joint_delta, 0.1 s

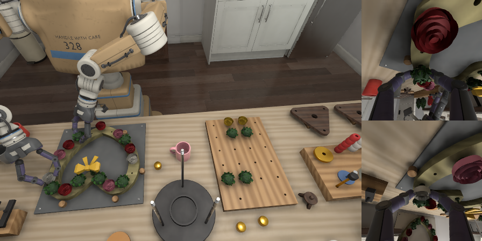R joints 98 22 -107 81 -44 -8 24, 574 -116 56, 47 32 -82, -57 82 0, 29, tips 0 -23 145, 0 23 145. L joints 105 2 -114 103 -41 -20 47, 416 -52 51, 37 -44 -82, 76 65 0, 30, tips 0 22 145, 0 -24 145. Torso joints 408. Base. Camera 851 308 655, -62 5 -79, 10 100 -1

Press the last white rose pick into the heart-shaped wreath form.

R494494496489500505496485t500523490i500467484 L494495495492499506495485t500477490i500534484 T498 B500500500
